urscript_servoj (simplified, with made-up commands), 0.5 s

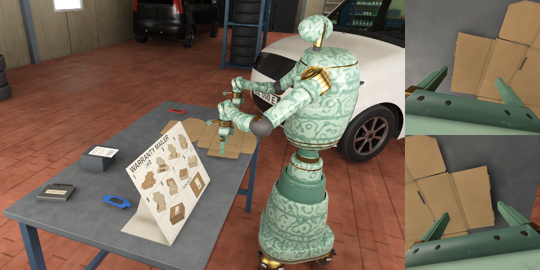R joints 36 35 -36 98 90 -128 77, 460 -267 844, 0 -1 -100, 5 -100 1, 110. L joints 55 42 -69 102 95 -108 92, 439 213 843, -1 1 -100, 5 -100 -1, 110. Torso joints 352. Base. Camera 202 1614 1571, 22 -88 -43, -96 -26 4
right: servoj([0.6289, 0.6161, -0.6243, 1.7053, 1.5790, -2.2341, 1.3398])
right: rq_move(0)
left: servoj([0.9686, 0.7394, -1.2049, 1.7807, 1.6529, -1.8773, 1.5985])
left: rq_move(0)
set_torso([0.352])
set_base([0.000, 0.000, 0.0000])

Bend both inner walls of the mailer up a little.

right: servoj([0.6158, 0.6091, -0.5957, 1.7012, 1.5842, -2.2437, 1.3273])
left: servoj([0.9635, 0.7487, -1.1977, 1.7845, 1.6492, -1.8650, 1.5858])
set_torso([0.351])
